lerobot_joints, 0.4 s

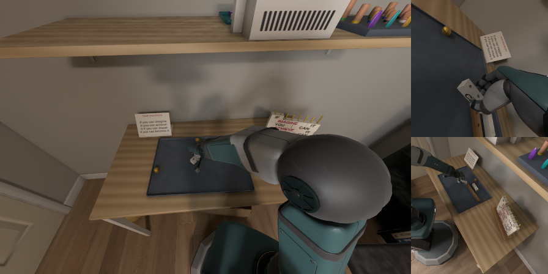R joints -54 17 123 0 -23, 358 416 830, 23 -7 -97, 31 95 0, 20, tips 15 29 124, 24 64 126, 6 64 125. Torso joints 487. Base. Head 26 49. Camera 11 207 1437, 60 28 -75, 43 -90 0
{"j1.pos": -54.3, "j2.pos": 17.3, "j3.pos": 122.9, "j4.pos": 0.4, "j5.pos": -22.6, "grip.pos": 20, "thumb_x.pos": 15.3, "thumb_y.pos": 29.3, "thumb_z.pos": 124.2, "index_x.pos": 24.3, "index_y.pos": 63.8, "index_z.pos": 125.6, "middle_x.pos": 5.9, "middle_y.pos": 63.9, "middle_z.pos": 125.1, "t1.pos": 487.4, "forward.pos": 0.0, "left.pos": 0.0, "turn_left.pos": 0.0, "pan.pos": 25.5, "tilt.pos": 48.6}

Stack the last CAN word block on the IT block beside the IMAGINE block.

{"j1.pos": -44.2, "j2.pos": 11.4, "j3.pos": 120.9, "j4.pos": 8.4, "j5.pos": -22.9, "grip.pos": 5, "thumb_x.pos": 16.2, "thumb_y.pos": 39.3, "thumb_z.pos": 121.7, "index_x.pos": 23.6, "index_y.pos": 58.3, "index_z.pos": 124.2, "middle_x.pos": 5.8, "middle_y.pos": 59.7, "middle_z.pos": 123.3, "t1.pos": 487.4, "forward.pos": 0.0, "left.pos": 0.0, "turn_left.pos": 0.0, "pan.pos": 25.5, "tilt.pos": 48.6}
